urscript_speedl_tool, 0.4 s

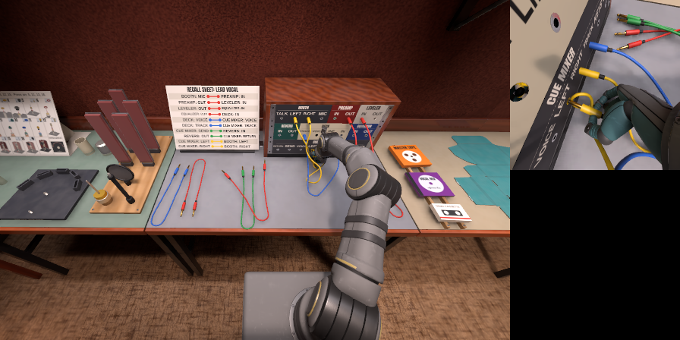R 260 671 662, -51 66 56, 74 66 -11, 0, tips 14 32 90, 17 51 91, 5 38 53. Base. Head 0 49. Camera 709, 0 75 66, 100 0 0

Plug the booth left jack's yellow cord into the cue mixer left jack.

speedl(in_tool([0.005, -0.004, -0.008, 0.01, 0.08, 0.00]), a=5)
rq_move(255)
set_thumb([0.000, 0.000, 0.000])
set_index([0.000, 0.000, 0.000])
set_middle([0.000, 0.000, 0.000])
set_base([0.000, 0.000, 0.000])
set_head([0.00, 0.00])
